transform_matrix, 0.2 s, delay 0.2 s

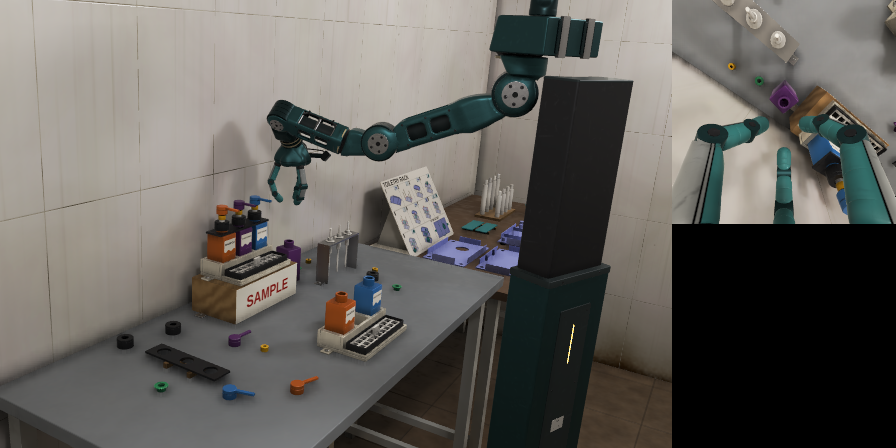R 546 315 245, 0 0 -100, -50 86 0, 42, tips 0 -29 152, 25 15 152, -25 15 153. Base. Camera -990 1330 702, 76 -59 -28, -59 -80 6
matrix: -0.865 -0.502 0.002 0.546 -0.502 0.865 -0.001 0.315 -0.001 -0.002 -1.000 0.245; gripper: 0.042; thumb: 0.000 -0.029 0.152; index: 0.025 0.015 0.152; middle: -0.025 0.015 0.153
base: 0.000 0.000 0.000

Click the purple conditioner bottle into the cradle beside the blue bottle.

matrix: -0.865 -0.502 0.003 0.546 -0.502 0.865 -0.001 0.315 -0.002 -0.002 -1.000 0.204; index: 0.024 0.014 0.152; middle: -0.025 0.014 0.152
